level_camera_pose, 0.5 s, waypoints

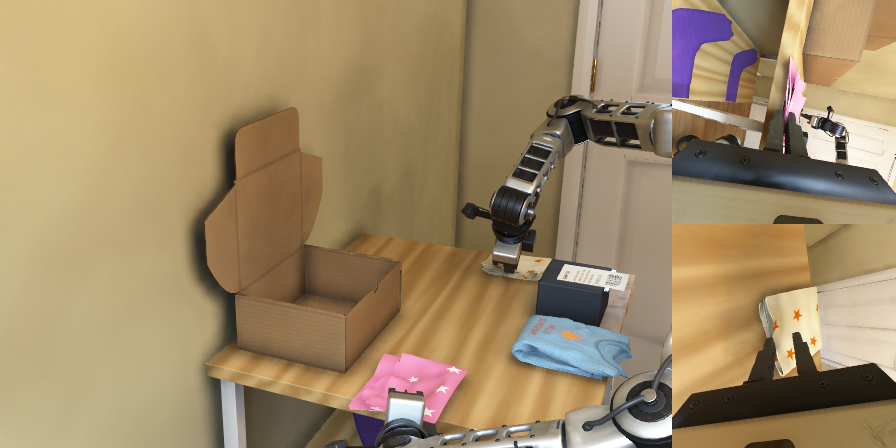R 348 616 1492, 19 76 62, 32 -64 70, 25. L 89 645 995, 5 26 96, 11 -96 25, 4. Base. Camera 652, 0 34 94, 100 0 0
R587654623519576562532436570025 L522661499505526596511404525004 B500500500

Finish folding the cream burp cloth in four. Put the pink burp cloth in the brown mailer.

R586652620519576562532436570025 L522661499505526596511404525000
